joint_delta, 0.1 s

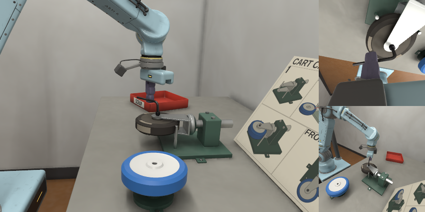R joints -30 21 -6 99 -18 71 -25, 490 209 129, 0 -1 -100, 50 -87 0, 0. Torso joints 372. Base. Camera 405 -492 305, 15 95 -27, 99 -15 4

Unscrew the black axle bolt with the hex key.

R516445489583509466509500 B500500500
